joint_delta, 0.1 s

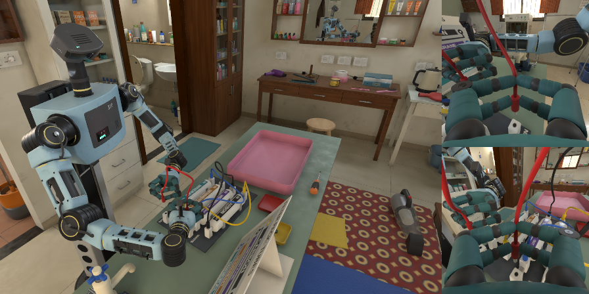R joints 30 25 -11 63 110 -101 0, 489 -153 145, -16 98 -12, 99 16 0, 0, tips 19 -7 109, 19 9 110, -19 12 109, -19 -12 109. L joints 24 23 -57 103 98 -32 24, 385 -145 146, 7 -99 -13, -100 -7 0, 0, tips 19 8 109, 19 -7 107, -19 -12 108, -19 12 109. Torso joints 710. Base. Camera 758 -809 764, -19 85 -49, 98 21 -1

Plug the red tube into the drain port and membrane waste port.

R503494496472493500472500t500506495i500489492m500491494r500509494 L469482517471541497425500t500494495i500507495m500508494r500491494 B500500500
